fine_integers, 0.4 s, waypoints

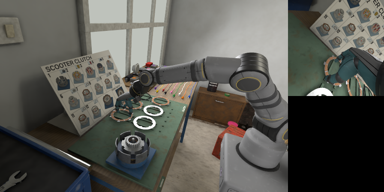R 616 96 882, -1 -1 -100, 100 -3 -1, 32, tips 13 9 105, 13 69 106, 5 36 62. Base. Camera 303 620 1279, 35 -82 -45, -90 -42 7
61551,9576,88165,-22492,-21920,163,3152,1272,858,10458,1272,6902,10551,531,3638,6247,0,0,0

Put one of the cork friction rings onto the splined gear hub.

64607,5812,86750,-22048,-22445,59,3347,1274,726,10454,1276,7094,10546,532,3644,6298,0,5,-3
